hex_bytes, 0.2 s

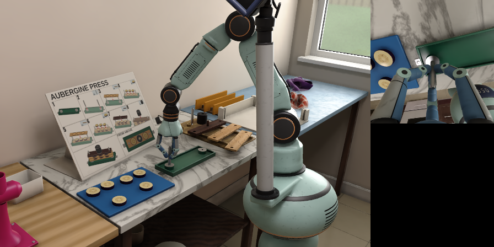R -31 659 1383, 0 100 0, 99 0 10, 7, tips 0 -11 145, 11 6 146, -10 6 146. Base. Camera 721, 2 36 93, 100 -5 0

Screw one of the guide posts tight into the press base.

800800800800800800EC48007AF81186982A81E79F83781D800800800
